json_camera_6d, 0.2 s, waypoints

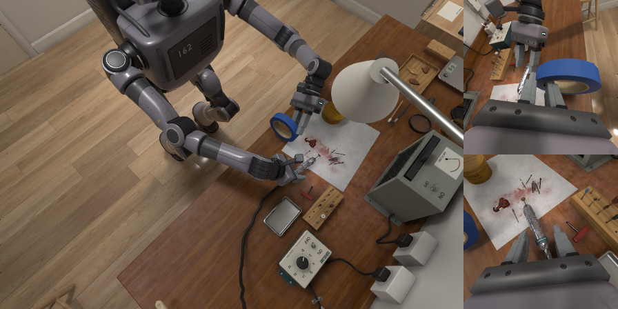R 229 58 935, 69 9 72, 35 83 -44, 50. L 221 -84 919, -31 92 22, -65 -38 66, 21. Camera 913, 1 -39 -92
{"right": {"position": [0.229, 0.058, 0.935], "rotation": [0.635, -0.552, -0.540, 0.349, 0.829, -0.436], "gripper": 0.050}, "left": {"position": [0.221, -0.084, 0.919], "rotation": [-0.695, -0.062, -0.717, -0.649, -0.377, 0.661], "gripper": 0.021}}

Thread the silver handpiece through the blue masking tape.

{"right": {"position": [0.228, 0.062, 0.944], "rotation": [0.633, -0.559, -0.536, 0.356, 0.825, -0.439], "gripper": 0.050}, "left": {"position": [0.221, -0.085, 0.918], "rotation": [-0.692, -0.059, -0.720, -0.652, -0.378, 0.658], "gripper": 0.012}}
